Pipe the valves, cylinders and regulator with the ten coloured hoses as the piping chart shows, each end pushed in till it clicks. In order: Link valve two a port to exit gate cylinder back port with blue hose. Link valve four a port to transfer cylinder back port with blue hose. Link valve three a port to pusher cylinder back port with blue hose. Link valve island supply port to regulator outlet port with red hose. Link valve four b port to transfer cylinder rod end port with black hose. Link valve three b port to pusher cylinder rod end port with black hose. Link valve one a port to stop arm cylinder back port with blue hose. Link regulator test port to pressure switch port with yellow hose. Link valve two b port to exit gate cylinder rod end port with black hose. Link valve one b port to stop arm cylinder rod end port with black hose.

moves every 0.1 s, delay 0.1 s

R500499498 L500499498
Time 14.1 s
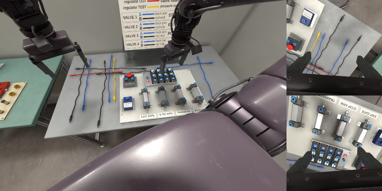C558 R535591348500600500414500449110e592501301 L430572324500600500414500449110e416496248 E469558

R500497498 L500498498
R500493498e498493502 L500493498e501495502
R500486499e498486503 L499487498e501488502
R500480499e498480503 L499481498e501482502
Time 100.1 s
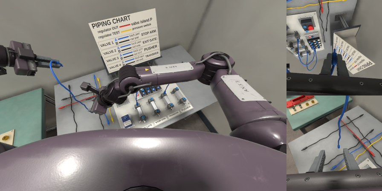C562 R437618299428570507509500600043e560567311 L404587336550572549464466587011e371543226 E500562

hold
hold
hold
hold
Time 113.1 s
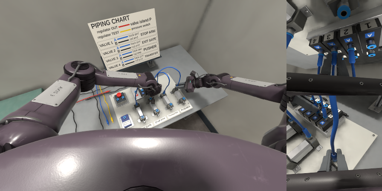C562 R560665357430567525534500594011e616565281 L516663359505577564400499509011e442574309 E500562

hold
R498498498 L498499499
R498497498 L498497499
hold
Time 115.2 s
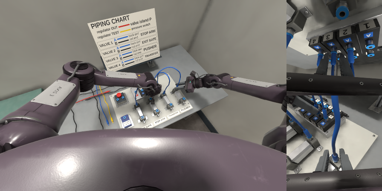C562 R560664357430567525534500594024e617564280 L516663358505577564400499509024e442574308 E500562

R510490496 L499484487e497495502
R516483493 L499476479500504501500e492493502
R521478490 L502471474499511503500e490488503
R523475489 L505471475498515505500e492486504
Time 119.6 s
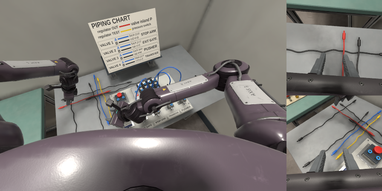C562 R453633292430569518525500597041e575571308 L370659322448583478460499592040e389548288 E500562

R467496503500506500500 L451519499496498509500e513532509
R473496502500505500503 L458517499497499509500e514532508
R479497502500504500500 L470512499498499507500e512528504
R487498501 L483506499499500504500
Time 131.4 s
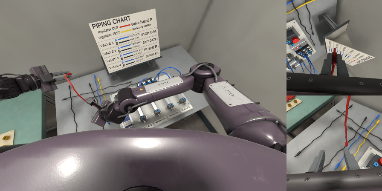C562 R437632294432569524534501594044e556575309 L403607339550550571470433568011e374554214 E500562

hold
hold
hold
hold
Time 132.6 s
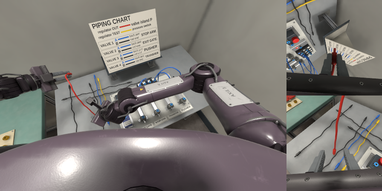C562 R437632294432569524534501594044e556575309 L403607339550550571470433568011e374554214 E500562

hold
hold
hold
hold
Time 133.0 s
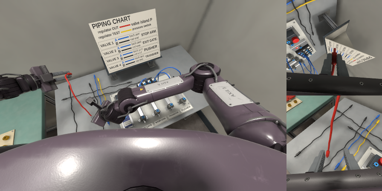C562 R437632294432569524534501594044e556575309 L403607339550550571470433568011e374554214 E500562

hold
hold
hold
hold
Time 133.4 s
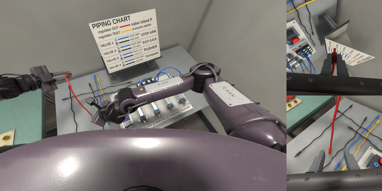C562 R437632294432569524534501594044e556575309 L403607339550550571470433568011e374554214 E500562

hold
hold
hold
hold
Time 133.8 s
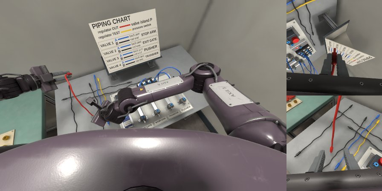C562 R437632294432569524534501594044e556575309 L403607339550550571470433568011e374554214 E500562

hold
hold
R499508499497500498500
R497519499494500496500
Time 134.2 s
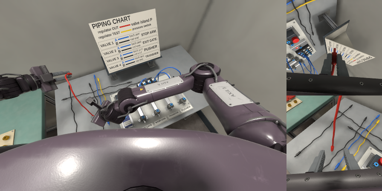C562 R437633294433570524534501594044e555575309 L403607339550550571470433568011e374554214 E500562

R494529499491500495500
R493536499489500493500
R492539498488500492500
R493536498488500492500
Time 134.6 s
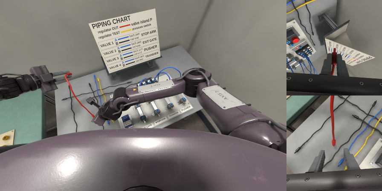C562 R433647294440579513535511593044e550580306 L403607339550550571470433568011e374554214 E500562

R495528498491500494500
R497518499494500496500
R500508499
hold
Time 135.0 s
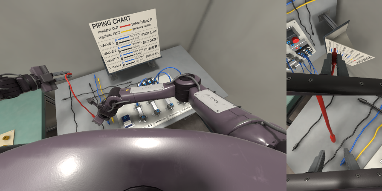C562 R431658294446584503536520591044e543584303 L403607339550550571470433568011e375554214 E500562

hold
hold
R501500499
hold
hold
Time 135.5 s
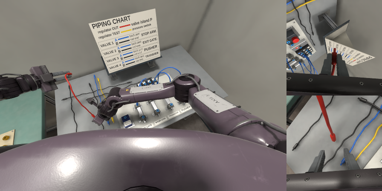C562 R431658294446584503536520591044e542584303 L403607339550550571470433568011e374554214 E500562

hold
hold
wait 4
R494500502502500502496
R486501505503500503491
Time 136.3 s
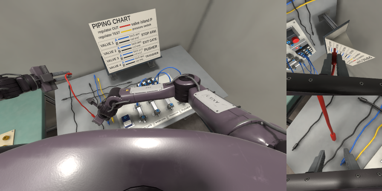C562 R431658294446584503536520591044e542584303 L403607339550550571470433568011e374554214 E500562

R482502506504501504500
R481502506504501504490
R484502506504500503500
R487501504504500503500
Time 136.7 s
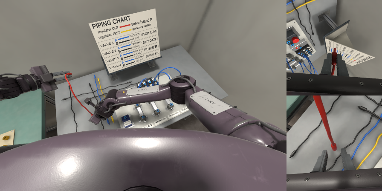C562 R424659297442581508536517592032e538584301 L403607339550550571470433568011e374554214 E500562

R493500502
hold
hold
R502499499500500500468
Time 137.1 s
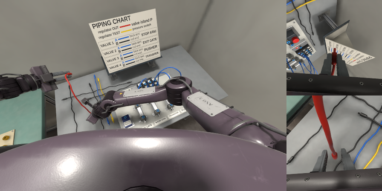C562 R420660298440579510535515592032e535585300 L403607339550550571470433568011e375554214 E500562

hold
hold
hold
hold
hold
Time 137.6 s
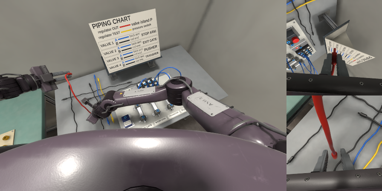C562 R420660298440580510535515592022e535584300 L403607339550550571470433568011e375554214 E500562

hold
hold
hold
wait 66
R507496502501504501500 L512504500497503500500
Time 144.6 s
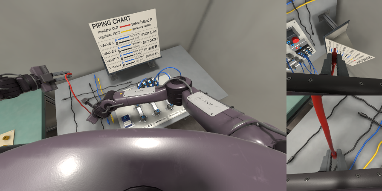C562 R420660298440580510535515592011e535584300 L403607339550550571470433568011e374554214 E500562

R515492506502509500500 L525510502494506500500e493498522
R522488510503513500500 L538516505491509500500e492497533
R526486512504516500500 L547519506489511501500
R528485513504518500500 L550521506488512501500
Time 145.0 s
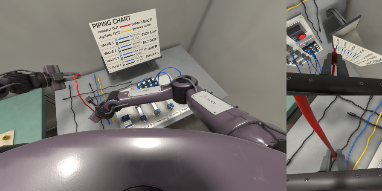C562 R427656302442579522549512587011e540585302 L415613341557557560477441577011e372553222 E500562

R529486513504518499500 L550522505487512500500
R529485512504518499500 L549521504487512500500
R529485512504519500500 L549520504488512501500
R529485511504519500500 L549520504488512501500
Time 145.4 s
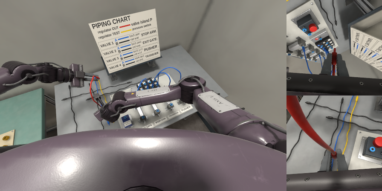C562 R439650308451577541570507571011e548586302 L436622343565566537493457590011e370549245 E500562

R529485512504518499500 L549519505488512500500
R530485512504518499500 L548520505488511500500e524497561
R530485512504519500500 L548520505488511501500
R530487512504519500500 L548518505488512501500
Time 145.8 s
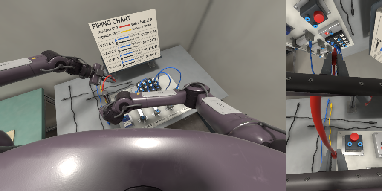C562 R451643313465575557587503549011e554592299 L457632346570571511510475596011e378547272 E500562

R529489514504518499500 L548519504488512500500
R528496521504518499500 L547521504489511500500
R523506528503516499500 L544524504489511501500
R512520534502510500500 L534532504491509501500
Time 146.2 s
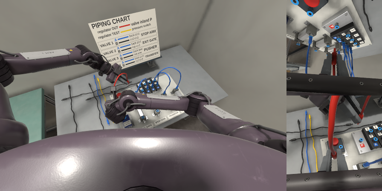C562 R463640322483571568597501524011e557600292 L477641349569571486527493596011e395550295 E500562

R502529535501504500500 L523539502494505500500
R497530529 L511538500498502500500
R496526518500500500500 L502532498
R498522507 L500524498
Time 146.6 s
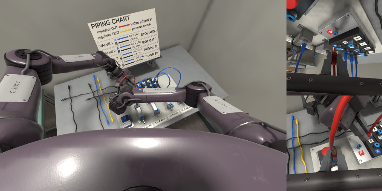C562 R464653335488570570599500517011e554591299 L485657350567569475535500594011e413560304 E500562

R500518500 L501517498
R502510499 L501509498
L501503499500500500500
hold
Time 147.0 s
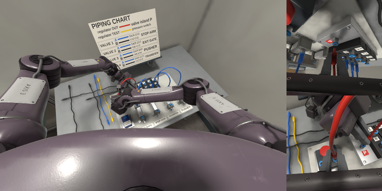C562 R463659337487570570598500517011e552588301 L486664350567570475535500594011e417566305 E500562

hold
hold
hold
R500499498
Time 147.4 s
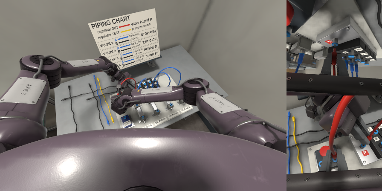C562 R463659337488570570598500517011e552588301 L485664350567569475535500594011e417566305 E500562

L500499498
hold
hold
hold
R501503499 L501502499
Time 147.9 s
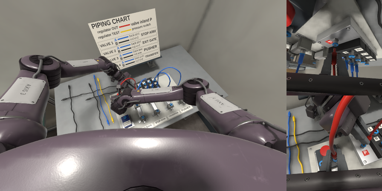C562 R463659337487570570598500518011e552588301 L485664350567569475535500594011e417566305 E500562

R502506499 L502506499
R502506499 L502507499
R501506498 L501506499
R501505499 L501505498
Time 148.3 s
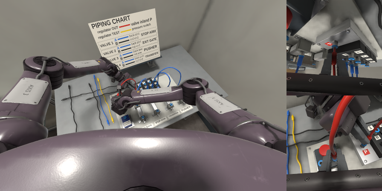C562 R463661337488570570598500517011e551588301 L486666350568569475535500594011e419567305 E500562

R501505499 L501506498
hold
hold
hold
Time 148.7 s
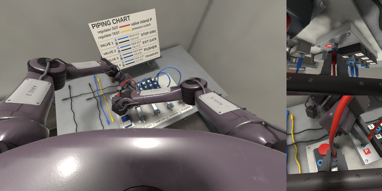C562 R463663337488570571599500517011e550588302 L485667350568569475535500594011e420569306 E500562

L501505499
L501506499
L501508499
L501510499
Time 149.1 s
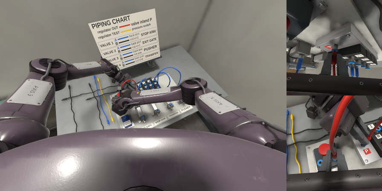C562 R463663337488570570599500517011e550588302 L485668351568569475535500594011e421570306 E500562

R501505499 L501511499
R501507499 L501511499
R500508499 L501509499
R500509499
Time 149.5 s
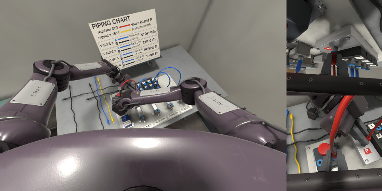C562 R463664338488570571599500517011e550588303 L485670351568568475535500594011e422571307 E500562

R501510499 L501505499
R501512499 L501500499
hold
R501507499 L501499499
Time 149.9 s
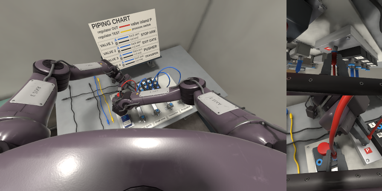C562 R463665338488569571599500517011e549588302 L485670351568569475535500594011e421571307 E500562

R501503499
R501499499
hold
hold
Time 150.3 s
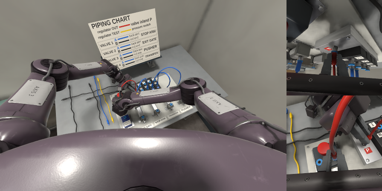C562 R463665337488570570598500517011e549588302 L485669350567569475535500594011e421570306 E500562

R501497498 L501498499
L501497499
hold
hold
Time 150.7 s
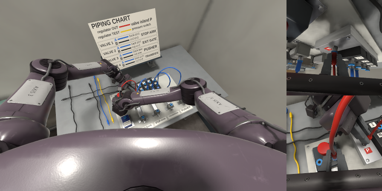C562 R463665336488571570598500518011e550588301 L486669350567570475535500594011e421570305 E500562

hold
R501498498 L501498499
hold
hold
R501498498500500500513 L501498499501500500513
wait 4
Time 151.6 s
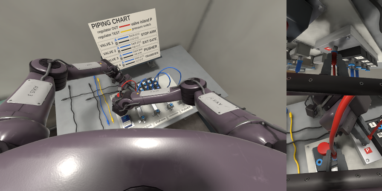C562 R463665336488571570598500517011e550588301 L486669350567570475535500594011e420569305 E500562

hold
hold
hold
R501497497 L496495500
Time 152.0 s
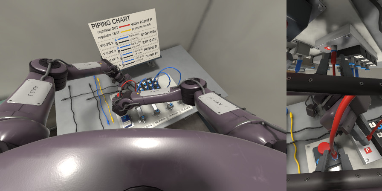C562 R463665337488571570598500517024e550588301 L486669350567570476535499594024e420569305 E500562

R502491491 L487486503
R503486485 L478475506
R504484483 L471465508500499501500
R504481481 L469458507500499504503e482466499
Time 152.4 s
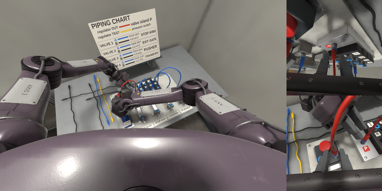C562 R464661333487571570598500518024e551589300 L480664352567570476535499594024e416565305 E500562

R501502502 L501498498501500501500
hold
hold
hold
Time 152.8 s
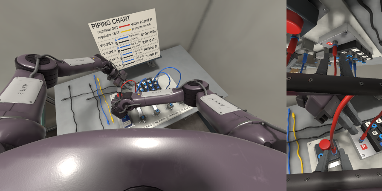C562 R464660332488570570598500517024e552590301 L479662352568569475535499594024e415565305 E500562

L501499498500500501497
L501498498500500501540
L501499498500500501540
L501499499501500501540
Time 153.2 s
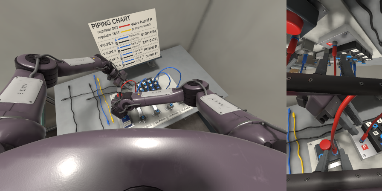C562 R464661332488571570598500518024e552590300 L479662352568569475535499594024e416564305 E500562

L501499499501500501540
L501498498500500501540
L501499498500500501540
L501499499501500501540
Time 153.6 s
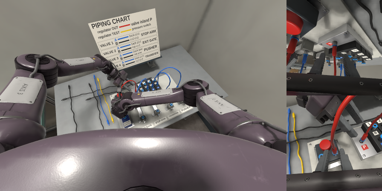C562 R464661332488571570598500517024e552590300 L479662352568569475535499594050e416564305 E500562

L501499499501500501536
hold
hold
hold
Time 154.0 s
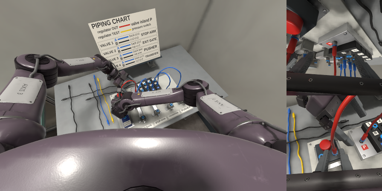C562 R464661332488571570598500517024e552590300 L479662352568569475535499594100e416565305 E500562

hold
R501496495500500500513 L501499498500500501460
R502492491 L501499498500500501460
R503490490 L501499498500500501460
R503490490500500500510
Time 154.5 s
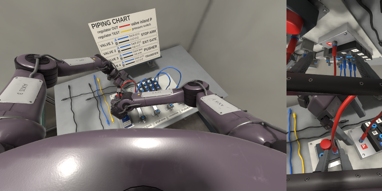C562 R464659331488571570598500518024e553590300 L479662352568569475535499594100e416565305 E500562

R502488488500499500500 L500499499
R501485486500498500493 L500499499501500500460
R501484484500498500500 L500499499501500500460
R501483484501497500490 L500499498500499501466
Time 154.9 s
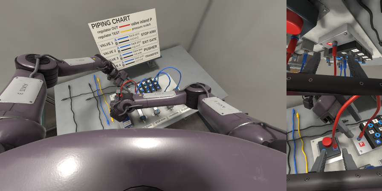C562 R465654326486571569598500519037e555593298 L479662352568569475535499594060e415565305 E500562

R499484485501496500500 L498498497500495501500
R496486486500495500500 L494497496500491500500
R494487487500494500500 L491494494500489500500
R493488488500492500500 L490488494500489500500
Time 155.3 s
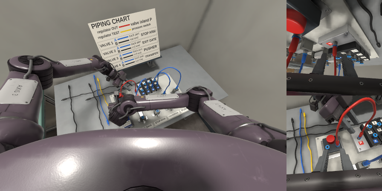C562 R464647320482571569597500525027e557596296 L477662351569569480528499596029e410565302 E500562

R493489491500492500500 L491473496501493501500
R494491492500492500500 L490459496
R494493492500492501500 L484454493500500500500
R493495492500492501500 L475456487
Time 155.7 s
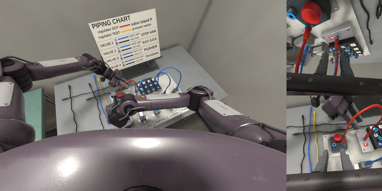C562 R461643316474571566593500536027e558595297 L473651350571570488518499598026e399559296 E500562

R492496492500492500500 L466461482
R491496492501492500503 L461467479500500501500e474478474
R492497492500492500500 L459471480499500505500e480478477
R493498492500492500500 L461473484499499510500e486479480
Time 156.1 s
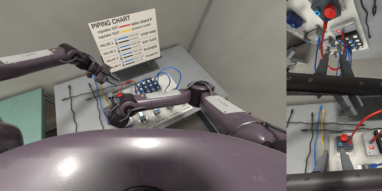C562 R457641313466570563588500547027e557590301 L459634343570570489517499599026e386549284 E500562

R494499492500492500500 L468479491499498515500e495479490
R494499492500492501500 L475485496499497518500
R494499492500492501500 L479490500499497519500
R493500492500492500503 L479495500499497520503
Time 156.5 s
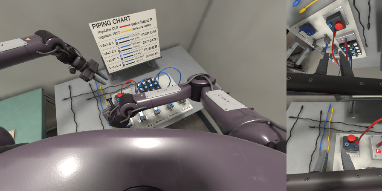C562 R453641310459570558582500558030e556584305 L444625339555583490513503599026e382540278 E500562

R493500492500492500500 L479497500499497520500
R493500492500492500500 L480498499500497520500
R493501491500491500500 L480498499500497519500
R493501491500491500503 L480498500499497519500
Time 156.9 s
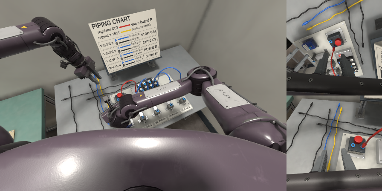C562 R450642307452570553574500567033e554578307 L435624339530595492507507600029e384535280 E500562

R493501492500492500500 L479499500499496519500
R494502492500492500500 L480499500500496519503e516488515
R493502492500492501500 L480502499500497520500
R493501492500492501503 L480504499500497520500
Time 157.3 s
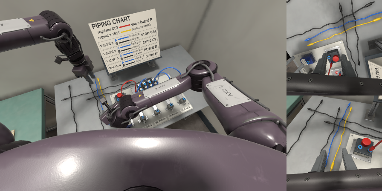C562 R446643303446570546565500576036e552573309 L425623340502600491499509600032e389530285 E500562

R493501492500492500500 L479508499500497519500e523491519
R493502491501492500500 L479511499500496519503e526492521
R494502491500492500500 L480515500500496519500e527501523
R494501492500492500500 L480522499499497519500
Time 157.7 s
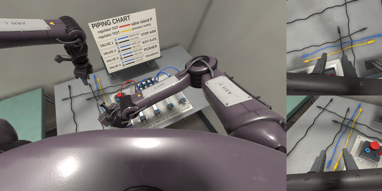C562 R443643300440570540555500583039e550569310 L415627340474596490491508599035e397526292 E500562

R494502492500492501500 L479531499499497519500
R494502492500492501503 L480538499500497519504
R494501492500493500500 L481544498500497518500
R494501492500493500504 L482548498500497517500
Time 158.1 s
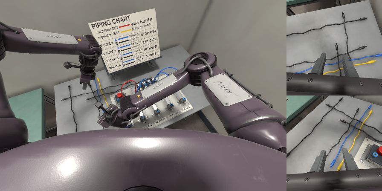C562 R440644297435569532545500589039e549567311 L406640340448585487484506599039e409535303 E500562

R496501494500494500500 L483549498500497516500
R497501495500496500500 L485547499501497515503
R498501495500497500500 L488537499501498512500
R498500496500497500500 L492525498500499508500
